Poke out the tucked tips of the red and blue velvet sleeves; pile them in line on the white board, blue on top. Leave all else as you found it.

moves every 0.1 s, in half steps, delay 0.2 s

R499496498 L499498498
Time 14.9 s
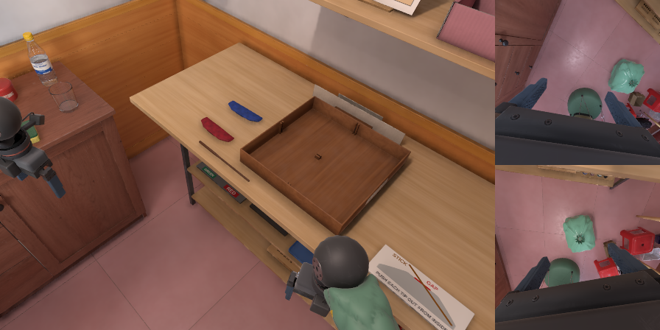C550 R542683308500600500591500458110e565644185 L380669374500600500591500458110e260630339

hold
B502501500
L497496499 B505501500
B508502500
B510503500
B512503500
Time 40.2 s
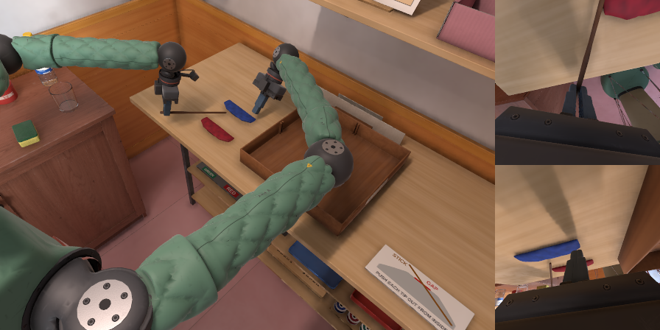C550 R513702484456582464563500423000e551648377 L436698475479598494529500404007e321641472

L499498498
R498498497
R493506493500496500500 L503500498
R489516491500492500500 L508502497
R486524490500492500500 L513504498
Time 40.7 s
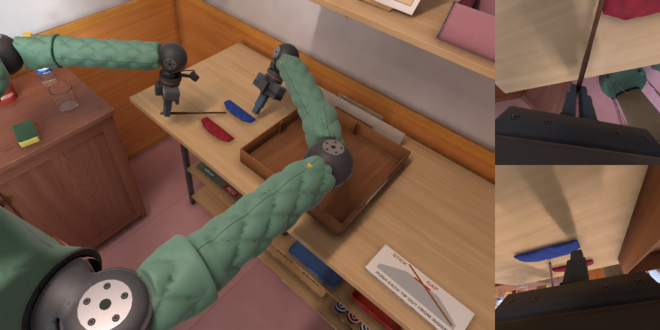C550 R513702484456582464563500423000e551648377 L436698475479597493530500405007e322641472

R486526490500492500500 L518504498
R490520492 L515502497e526504506
R497512495 L512500497e521500502
Le516504501
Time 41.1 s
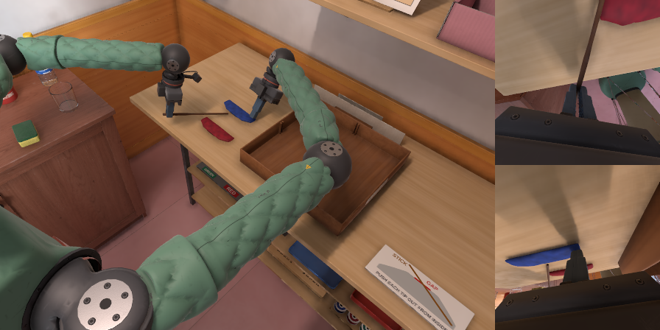C550 R511708483458582461568500427000e550651378 L439699475478597493530500405007e325642472

R501500497
hold
L499498498
hold
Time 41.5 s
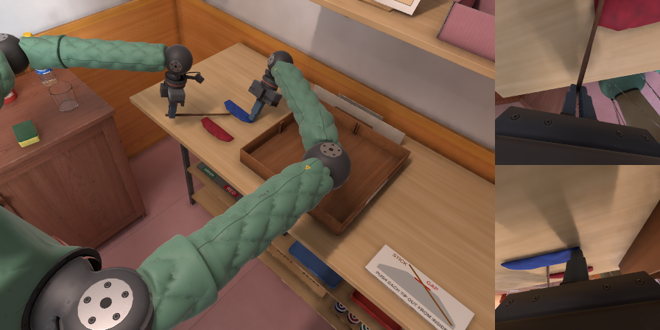C550 R510709482458582461568500427000e550651378 L440699475478597493530500405007e326641472

L502496499
L505496497
L508496497
L509498496
L512498497
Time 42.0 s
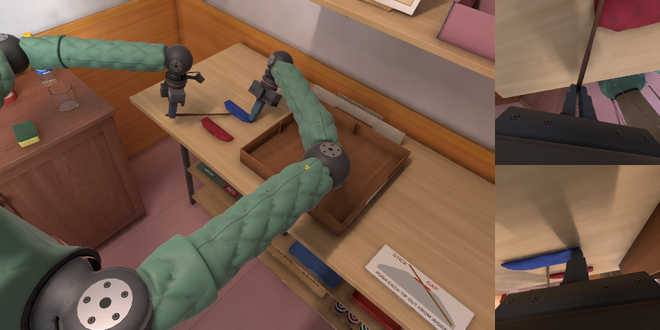C550 R511709482458582461568500427000e550651378 L441699475478597493530500405007e326641472

L514498495
L512496497
L512496497
L513498498
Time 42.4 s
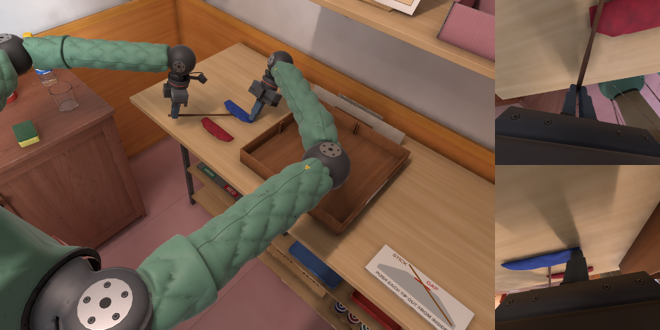C550 R511709482458582461568500427000e550651378 L443699474478597493530500405007e329642473

L515498497
L515498497
L517498496
L513498498
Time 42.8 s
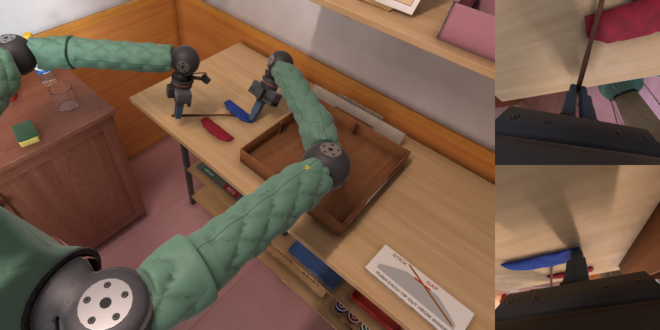C550 R511709482458582461568500427000e550651378 L447699474478597493530500405007e332642473

L509498499
hold
hold
L499496498
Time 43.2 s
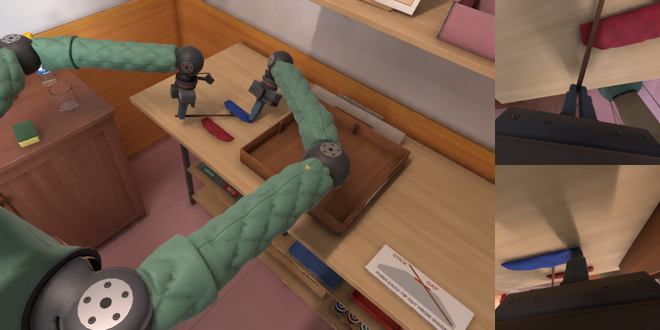C550 R511709482458582461568500427000e550651378 L449700474478597493530500405007e334642473

hold
R499496498
R497484502
R492472510
R478466527
R462472543
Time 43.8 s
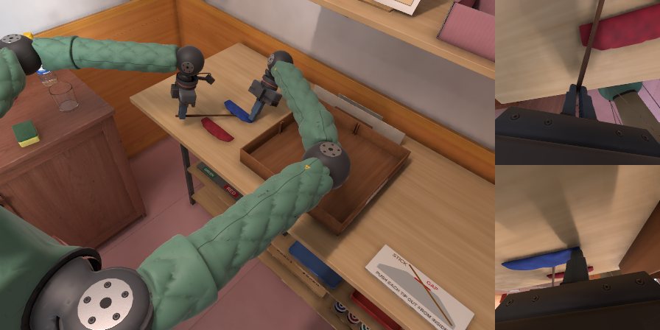C550 R510707483458582461568500427000e549650379 L449700474478597493530500405007e335642473

R450488551
R454508546
R467524530e441516548 L500500500
R484530511 L501500504501504497500
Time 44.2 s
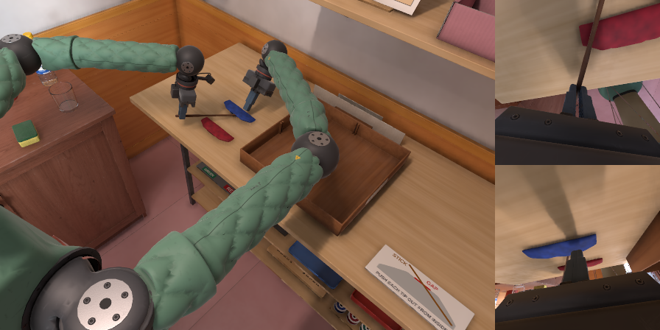C550 R503704492458582461568500427000e540649388 L449699474478597493530500405007e335642473

R496524501 L502504518502512496500
R501516497 L500508532503518493500
L501510540502522492500
L503514547502524492500
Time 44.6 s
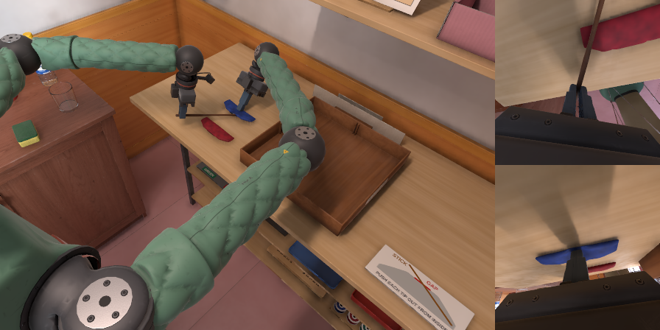C550 R500709495458582461568500427000e537651390 L449701477480598495525500403007e334642473

L508516548502526492500
L510514546503526491500
L511512548502524489500e510512500
R498506497 L513512547500524490500e510510500
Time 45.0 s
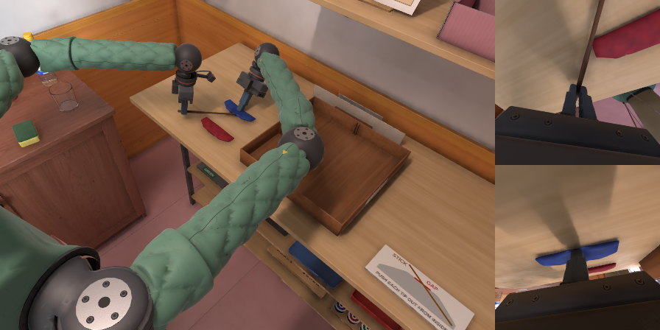C550 R500709495458582461568500427000e537651391 L450704487485599499507500400007e332645473

L516510545499524491500
L518508536500522493500
L518504529501520494500
L517502522501518497500
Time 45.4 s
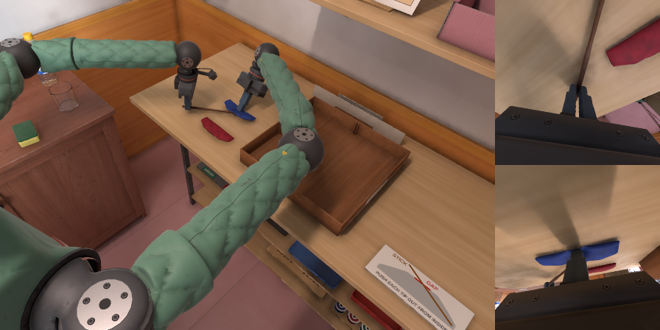C550 R500709495458582461568500427000e537652391 L453707496491600500492500400007e333646473

L520500518501518497500
L524500517501520497500
L531500517502524499500
L539498514500526500500
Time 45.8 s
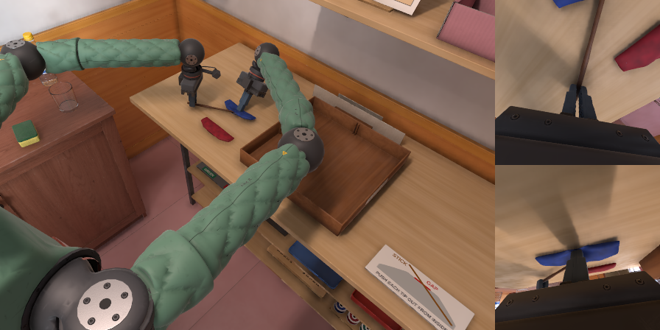C550 R500709495458582461568500427000e537652391 L456708501494600501478500402007e336647473

L540496509500524500500
L537496504500518500500
L532496497502514499500e545500498
L530496491502512499500
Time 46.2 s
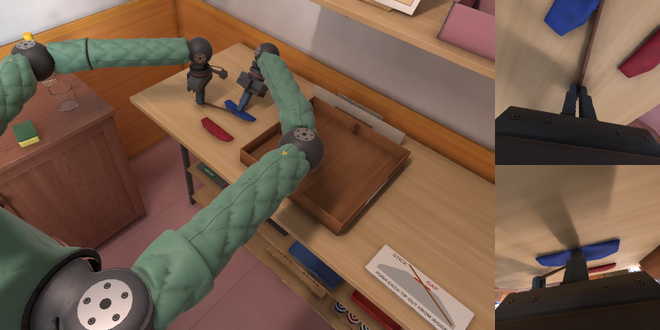C550 R500709495458582461568500427000e537652391 L464708505495600502460500408007e345647473

L529496490500510500500
L529498490500508500500
L526496489499508498500
L519496489499508498500
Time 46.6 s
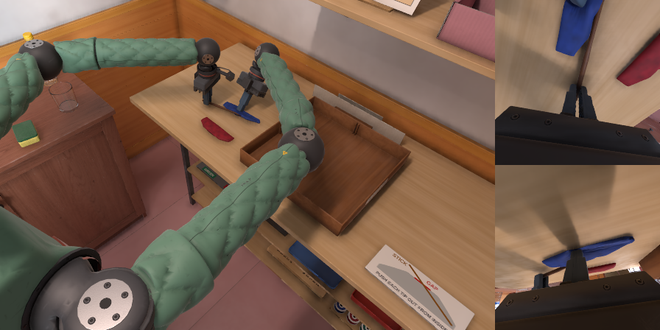C550 R500709495458582461568500427000e537651391 L470708504495600503454500411007e349646473

L512496492499506498500
hold
hold
hold
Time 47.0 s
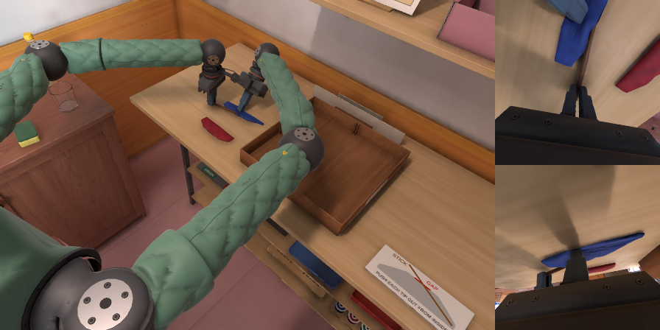C550 R500709495458582460568499427000e537651391 L473708503495600503452500412007e353646473

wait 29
L503496493
L491496497499500498500
L477496501499496498500
L454496507499490498500
L435496511500482500500
L416494504499474503500e441500502
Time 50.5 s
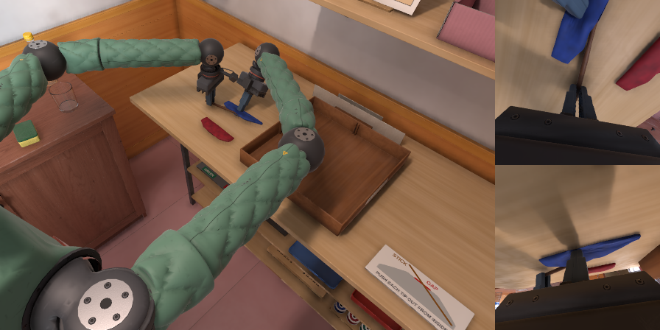C550 R500709495458582461568500427000e537651391 L470708504495600503454500411007e348646473

Re480506514 L410490489501466504500
L417480465502458506500
L431474438502450511500
L458474415500444514500
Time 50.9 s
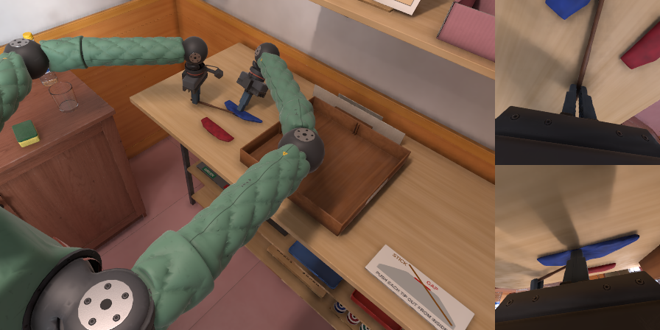C550 R500709495458582461568500427000e537650391 L454707504493600503472501404007e332643473

L487468400498442518500
L510470391497440517500
L525476388496438512500
L536484393497436507500e550510502
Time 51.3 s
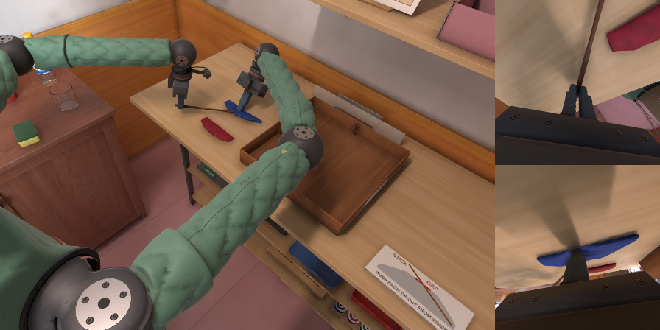C550 R500709495458582461568500427000e537650391 L446701486483598498512500401007e331642473

L545490396496436505500e554512501
L557494403497436502500e556514500
L568496408498436501500e560518500
L575498419500438500500e567516498
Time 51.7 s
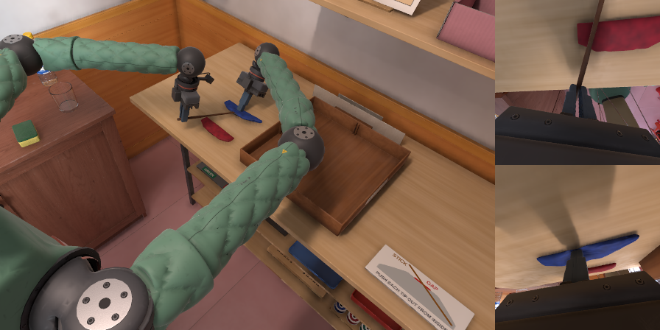C550 R500709495458582461568500427000e536650391 L454699465481597488554500416007e340643473

L586500427501436497500
L593500441502438496500
L595510452505438497500
L598514469509438496500
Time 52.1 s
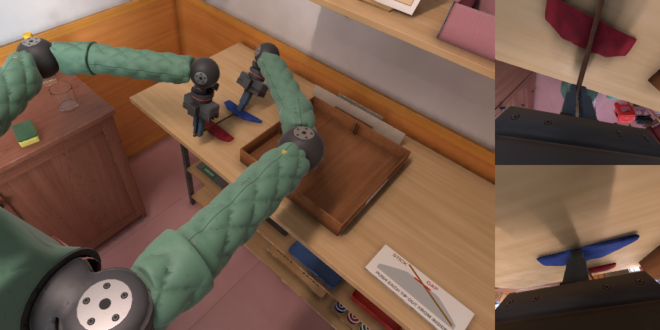C550 R500709496458582461568500427000e536650391 L468698451487597482583500444007e350644473

L596518485512442497500e580508486
L579520499512452497500e569504487
L552516508511468498500
L525508507506482498500
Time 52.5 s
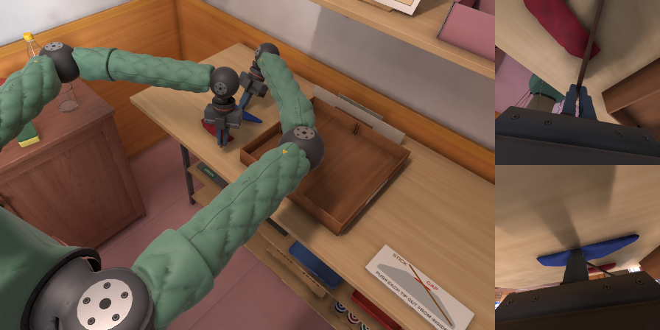C550 R500709495458582461568500427000e536650391 L488702443496599483599501484007e366646471

hold
hold
hold
hold
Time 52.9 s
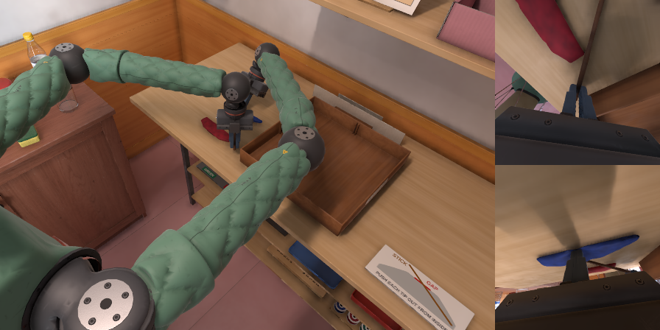C550 R500709495458582461568500427000e536650391 L496704445500599488600500500007e371646470

L498498501
L497498502
hold
hold
hold
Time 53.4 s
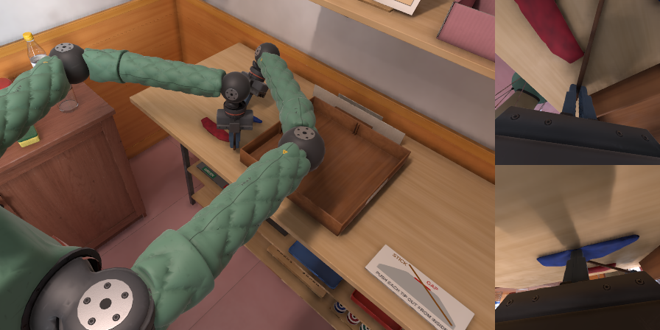C550 R500709495458582461568500427000e537650391 L496704445500599488600500500007e371646470

L503502505503498501500
L509506513507494500500
L516510520507490500500
L521510524509486499500
L524508520507484500500
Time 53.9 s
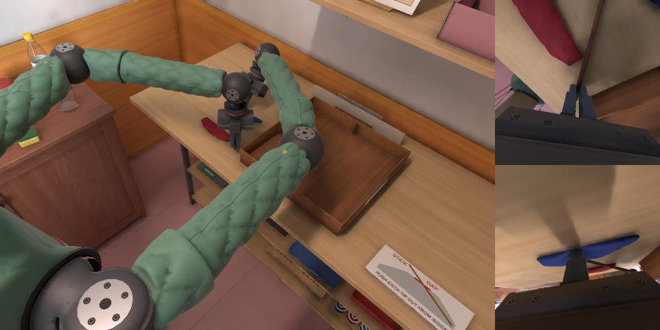C550 R500709495458582461568500427000e537650391 L497705446499599490600501501007e372646469

L520504515504484499500
L520502518502482499500
L519500524502480499500
L519498528502476499500e524504493
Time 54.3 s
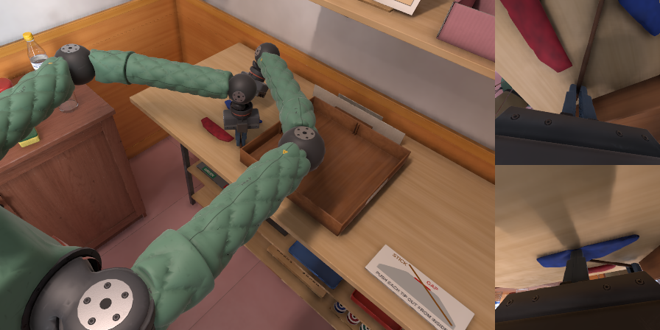C550 R500709495458582461568500427000e537650391 L502708451500600494599500513007e376646468

L518498534502474499500e524504493
L515496536500478500500e520506494
L508498536500482500500e514508495
L498496533500486500500
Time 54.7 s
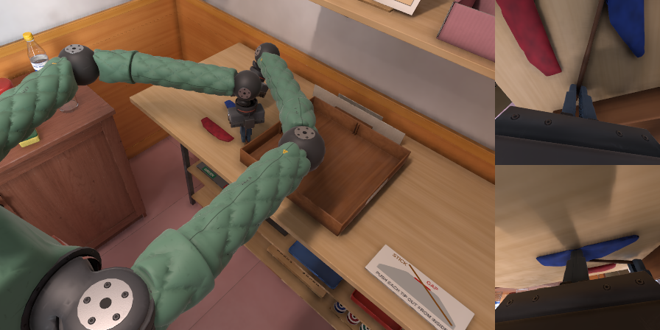C550 R500709495458582461568500427000e537650391 L506708458501600495595500530007e380646467

L493496532502488499500
L492498530500490500500
L490498528500490500500
L491498523500490500500
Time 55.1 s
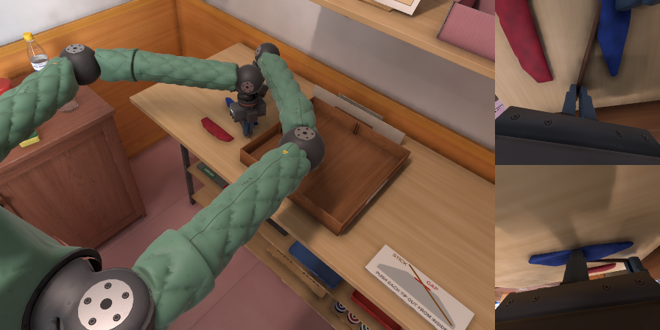C550 R500709496458582461568500427000e537650391 L507708464502600495592500539007e379646468

L492496520
L494496512503494501500
hold
hold
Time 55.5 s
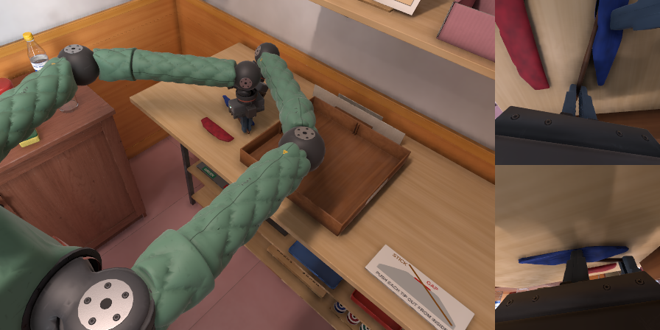C550 R500709496457582461568501427000e537651391 L506708468503600494591500542007e378646468

hold
hold
L499498488501502502500
L502498474501506502500
L504496453500512500500
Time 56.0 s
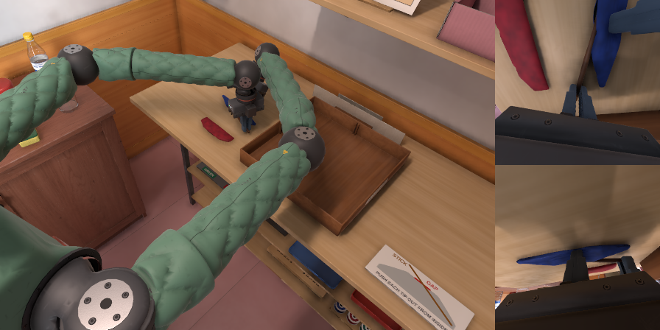C550 R500709496457582461568501427000e537651391 L506708469503600495590500543007e378646468

L499492438499522498500e517506496
L480490429497534499500e496506501
L458484432494542499500e477510506
L440480437490546500500e461512510
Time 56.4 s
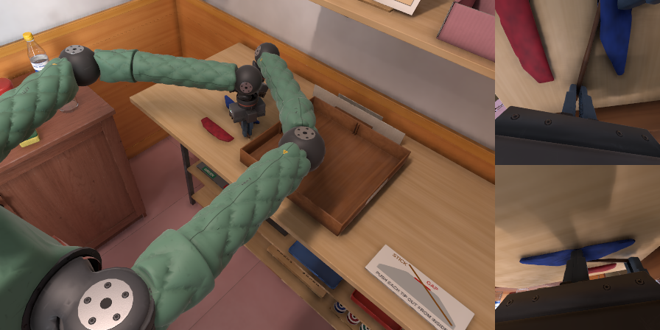C550 R500709496458582461568500427000e537650391 L506708461502600495594500535007e379646468

L430476444487546499500e452512511
L428474448486544500500e454512510
R499504496 L430472451487540502500e455508509
R499492496 L437472447489530502500e466504507
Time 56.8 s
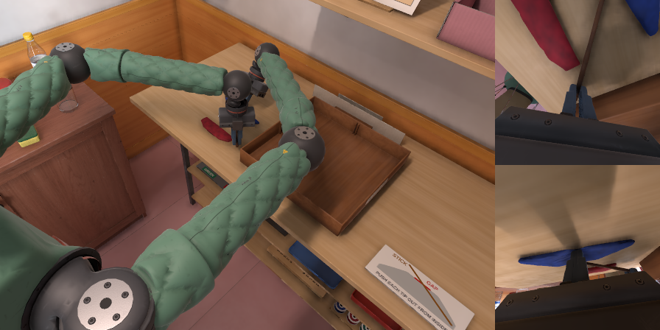C550 R500709496458582461568500427000e537650391 L494704446500599488600500501007e368646470

R501476497 L453470442494518502500
R503452501 L479472430500500500500
R504438502502498499500 L504478417504482499500
R503448501 L519486407504470499500
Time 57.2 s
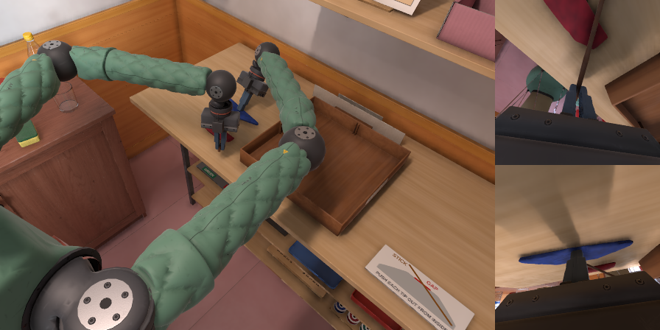C550 R500706496458582461568500427000e537648390 L483699435497598483598500482007e362644471

R499468498500498500500 L523492402501462502500
R493488497 L523498402500460500500e546508490
R482492495 L521500408499462498500e544508489
R451488482 L514508422499470498500e538510491
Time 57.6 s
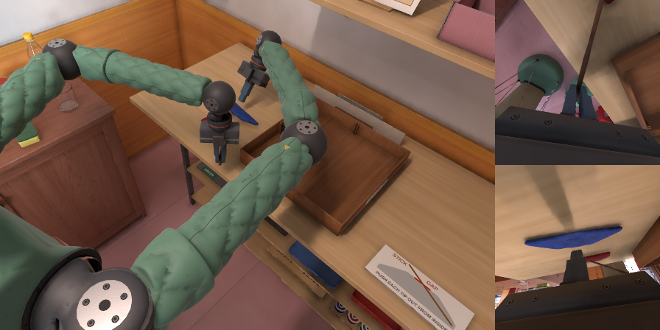C550 R501698496459582461569500427000e537645391 L487696416500599485600501505007e371643470

R419482471 L507518447500480500500
R396494462 L501528473500490500500
R393502464e490510507 L497526492
R411514469 L493526500
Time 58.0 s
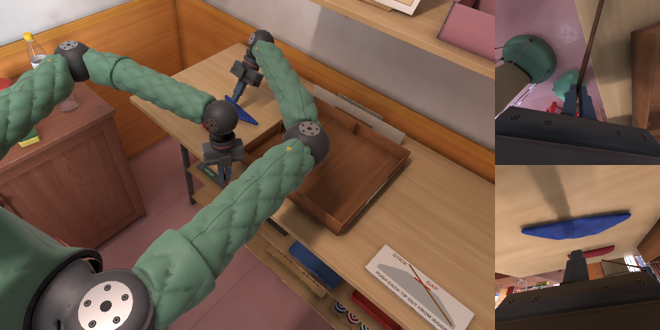C550 R489696492459582461569500428000e539646389 L490700402503599485597500524007e377644468

R440512480 L496516501
R469510487
L500500500
hold
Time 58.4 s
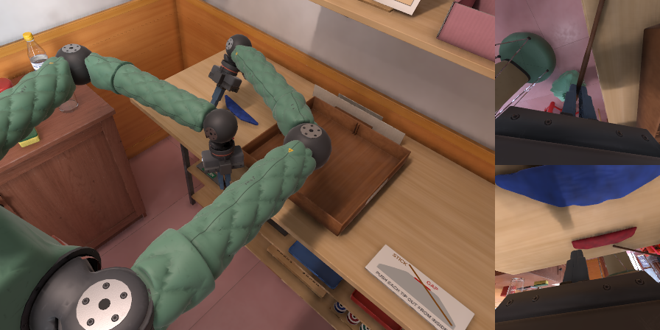C550 R474699487459582461569500428000e539647389 L489704402503599485597500524007e377646468

R497496499500498500500
hold
L497496499497500499500
hold
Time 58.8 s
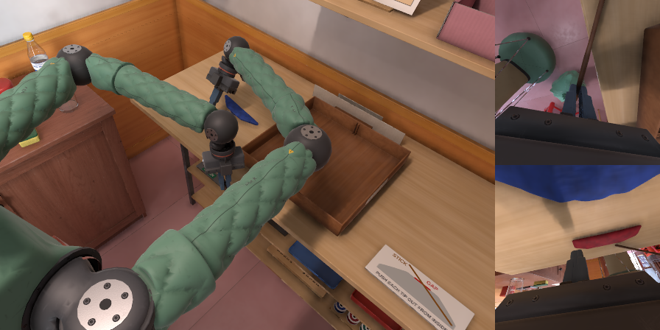C550 R473699487459582460569500428000e539647389 L490705402503599485597500524007e377646468

L499498498
hold
hold
hold
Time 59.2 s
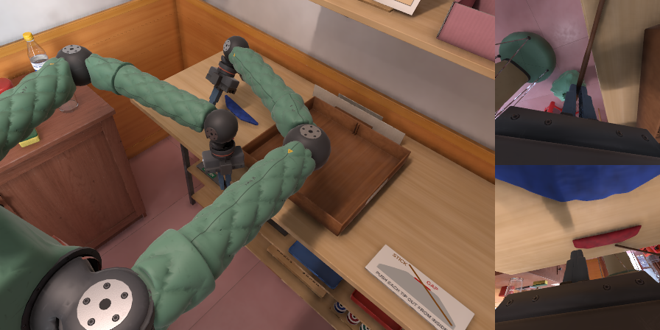C550 R473699487459582460570500428000e539647389 L490705402503599484597500524007e376647468

L498498497
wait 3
R491504494 L497494499
R482514488 L497492502
R475524481 L495492511
R471530476 L494494519
R476532480 L491496523
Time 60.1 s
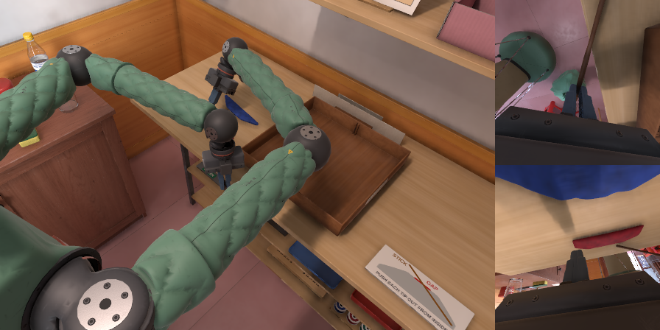C550 R471701485459582460569500428000e539649388 L490704403504599484597500524007e376646468

R484526487 L491496523
R492518496 L494496519
R496510498 L495498511
L496498505
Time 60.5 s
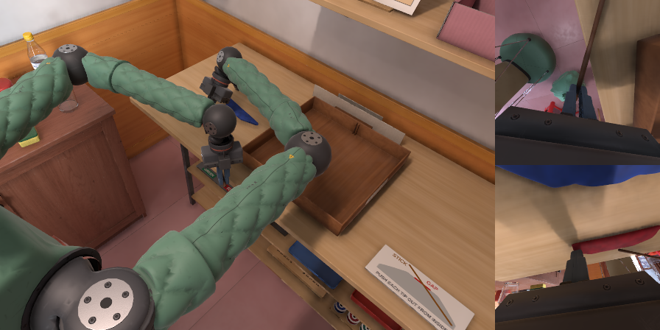C550 R467708482459582460570500428000e540652387 L488704408504599484597500524007e372646469

hold
hold
hold
hold
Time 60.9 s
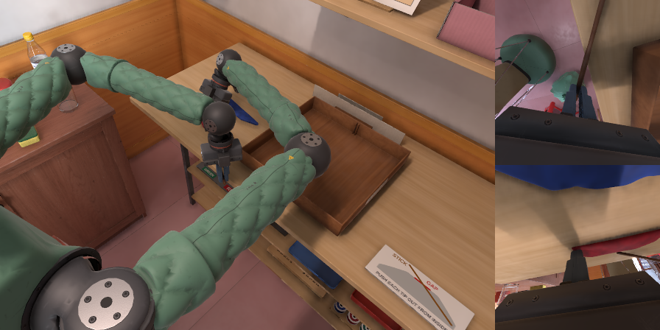C550 R467709482459582460570500428000e540653387 L488704409504599484597500524007e372646469

R499500498
L497498502502500499500
L496498505
L494498509
L495496511
L495496513
L495496513
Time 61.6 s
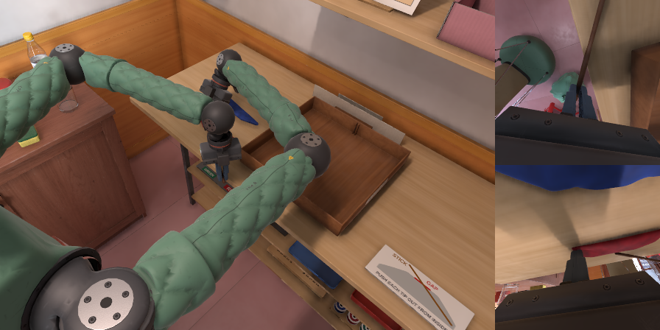C550 R467709482459582460570500428000e540653387 L487704411504599485597500524007e371646470

L493498515
L493498515
L492498517
L492498517
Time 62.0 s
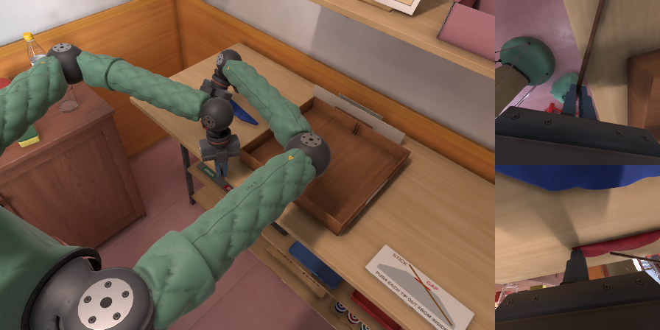C550 R467709482459582460570500428000e540653387 L487704414504599485597500524007e368647470

L494498519
L494498519
L494498516
L495498511
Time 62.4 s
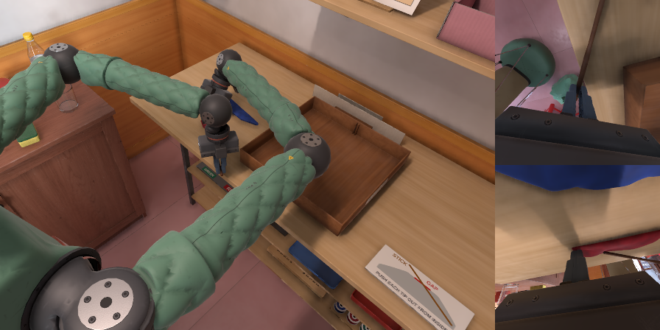C550 R467709482459582460570500428000e540653387 L486704418504599485597500524007e366647471

L496498505
hold
hold
hold
